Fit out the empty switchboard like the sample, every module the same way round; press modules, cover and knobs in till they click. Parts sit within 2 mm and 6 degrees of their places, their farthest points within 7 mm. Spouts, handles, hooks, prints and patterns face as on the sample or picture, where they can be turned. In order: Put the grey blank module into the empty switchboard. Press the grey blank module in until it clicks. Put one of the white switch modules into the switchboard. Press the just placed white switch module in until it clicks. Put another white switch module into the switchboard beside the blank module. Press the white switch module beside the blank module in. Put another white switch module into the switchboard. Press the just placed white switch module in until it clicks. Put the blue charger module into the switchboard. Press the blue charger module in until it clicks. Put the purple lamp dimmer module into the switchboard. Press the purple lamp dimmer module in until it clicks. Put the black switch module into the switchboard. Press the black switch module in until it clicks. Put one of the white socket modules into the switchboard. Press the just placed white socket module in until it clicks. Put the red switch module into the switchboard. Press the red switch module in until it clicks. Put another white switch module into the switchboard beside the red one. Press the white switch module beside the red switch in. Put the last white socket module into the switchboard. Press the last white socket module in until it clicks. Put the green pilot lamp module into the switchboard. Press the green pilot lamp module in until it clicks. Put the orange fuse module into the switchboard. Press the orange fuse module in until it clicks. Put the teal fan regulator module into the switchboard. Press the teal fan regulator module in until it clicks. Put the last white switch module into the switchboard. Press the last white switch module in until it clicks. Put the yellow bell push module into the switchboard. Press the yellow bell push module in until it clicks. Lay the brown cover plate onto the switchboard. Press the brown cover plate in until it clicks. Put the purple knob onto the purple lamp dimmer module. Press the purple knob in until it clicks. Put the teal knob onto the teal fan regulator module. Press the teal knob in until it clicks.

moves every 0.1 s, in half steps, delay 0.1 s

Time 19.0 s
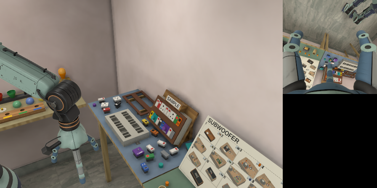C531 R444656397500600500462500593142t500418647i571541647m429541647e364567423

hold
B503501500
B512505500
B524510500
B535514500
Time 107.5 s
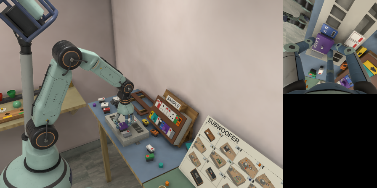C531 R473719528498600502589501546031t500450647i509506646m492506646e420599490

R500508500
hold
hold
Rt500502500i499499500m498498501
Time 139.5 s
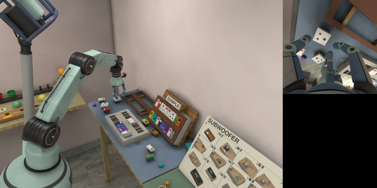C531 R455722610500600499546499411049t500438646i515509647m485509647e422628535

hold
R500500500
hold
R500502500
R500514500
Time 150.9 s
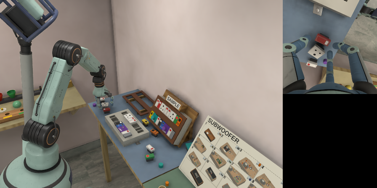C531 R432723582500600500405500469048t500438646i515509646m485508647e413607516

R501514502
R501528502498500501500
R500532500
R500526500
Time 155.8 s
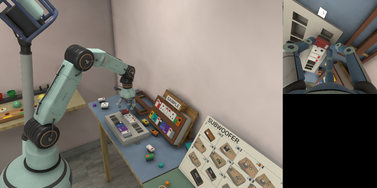C531 R475718567500600501588500547030t500450646i509505646m491504647e427610509

Rt500506499
hold
hold
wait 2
R502502499497500499500
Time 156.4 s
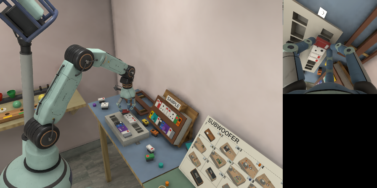C531 R475718567500600501588500547030t500450645i509505646m491504647e427610509

R506506498495498498500
R506508498495498498500
R502508499
R500510500i501500501
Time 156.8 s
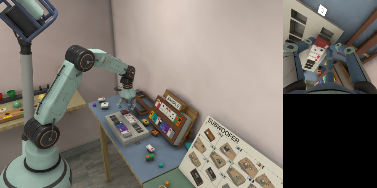C531 R476719567501600498588500548030t500450645i508505646m491504647e428611510

R500500500
Ri501501502
hold
Rm503492497
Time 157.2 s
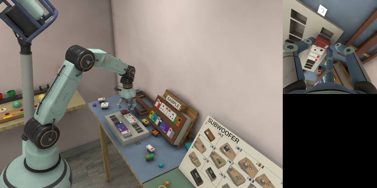C531 R476719567501600498588500548030t500450645i508505647m492504647e428611510

hold
hold
R501492497
R501486497
R499492498499500498500i500500499
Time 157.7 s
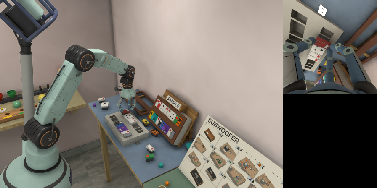C531 R476718567501600498588500548030t500450645i508505647m492504647e428611510

R499504498
Ri500499498
hold
hold
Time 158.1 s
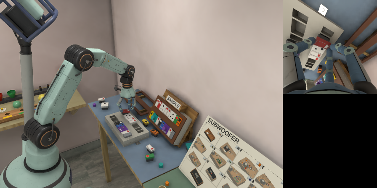C531 R476718566502600498588500548030t500450645i508505646m492504647e427610510

Ri500500501
hold
hold
hold
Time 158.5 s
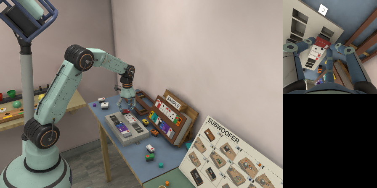C531 R476718566502600498588500548030t500450645i508504646m492504647e427610510

Ri501501501
Ri501502501
Ri502502502
hold
hold
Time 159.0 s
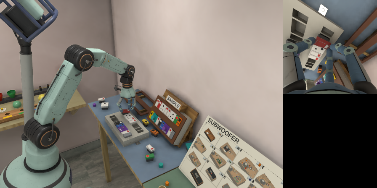C531 R476718566502600498588500548031t500450645i509506647m492504647e427610510

hold
R494492511499500496500
R485484523496496491500
R474486543495492483500
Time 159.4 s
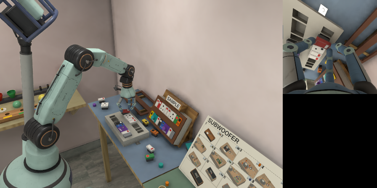C531 R475717567503600497588499548031t500450645i510506648m492504647e427610510

R465492557496490478500i499499499
R460500568494490474500
R468504556496492478500
R483504528i499499499
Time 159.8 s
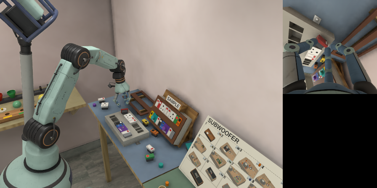C531 R469715578518598494583488554025t500456645i509506648m494496644e421610516

hold
hold
R500500500500500500500t500480502m497509503
hold
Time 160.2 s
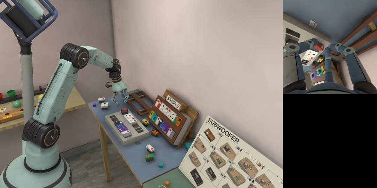C531 R467715582523597493582485556025t500455645i508505647m494496644e420611518

hold
hold
hold
hold
hold
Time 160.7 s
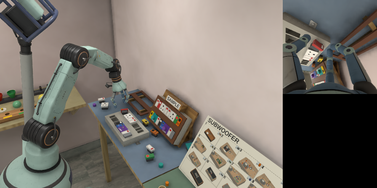C531 R467715582523597493582485556039t500436647i508505647m492505647e420611518

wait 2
R505492496490508497500
R509484490478518494500
R516488485462530491500
R524496480447540491500
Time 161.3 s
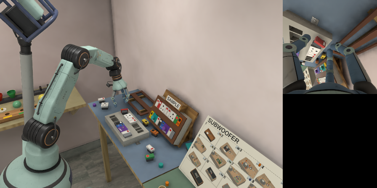C531 R468713580524595481586488550039t500436647i508505647m492505647e420613520

R530506477439546492500
R528512478442544495500
R520522479454536499500
R511528485470522499500
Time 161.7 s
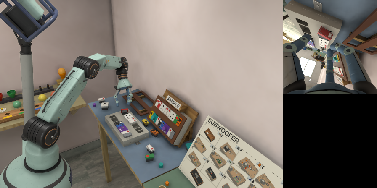C531 R474714574515578439597500523039t500436647i508505647m492505647e426635537

R505520491485510500500
hold
hold
hold
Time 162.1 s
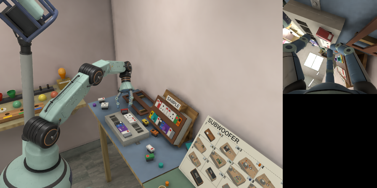C531 R474717572510571430599502516039t500436647i508505647m492505647e429647542

R501510502502502499500
R501520502506502498500
R500522500
R499520498
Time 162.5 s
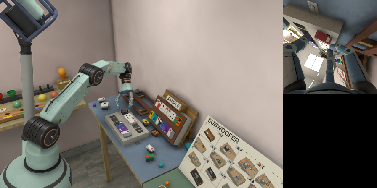C531 R475720573510573432599500515039t500436647i508505647m492505647e430647542

hold
R500504500
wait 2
R498502501
R498504501502500499500
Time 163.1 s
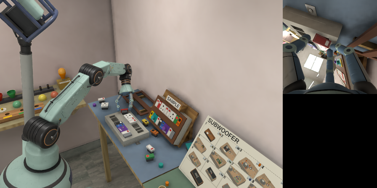C531 R474722572510573432599500515039t500436647i508505647m492505647e430647542

R498504501
R498504501
hold
hold
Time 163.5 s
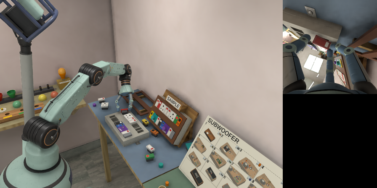C531 R474723573510573433599500515039t500436647i508505647m492505647e430647542

hold
R499500498
R501500497
hold
hold
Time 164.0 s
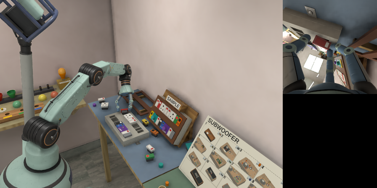C531 R474723572510573433599500515039t500436647i508505647m492505647e430647542

hold
Rt500515500
hold
hold
Rt500507499
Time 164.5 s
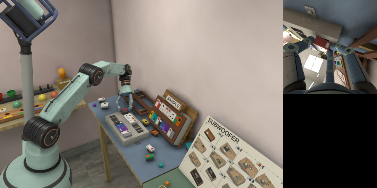C531 R474723572510573433599500515033t500447647i508506647m492506647e430647542

Rt500510499i501498500m500499499
Rt500512499m500498499
Rt500514498i502496499m500496498
Rt500514498i502494499m500494498
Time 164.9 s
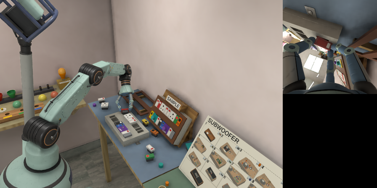C531 R474723572510573433599500515032t500450647i509507647m491507647e430647542

Rt500514498i501491498m500491498
hold
hold
R499484503510498503500
R498470505521498504500
